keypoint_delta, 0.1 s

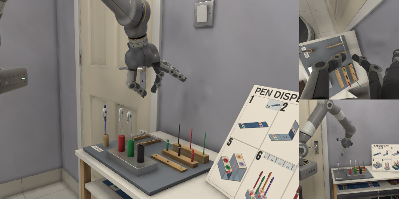R -1 141 930, 18 88 43, 90 -33 29, 17, tips 0 -21 176, 30 124 157, 0 19 178, -30 124 157. Base. Camera 1118, 0 19 98, 100 -3 0

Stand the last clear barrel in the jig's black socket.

R513523539485514460490517475t500500500i500500500m500500500r500500500 B500500500
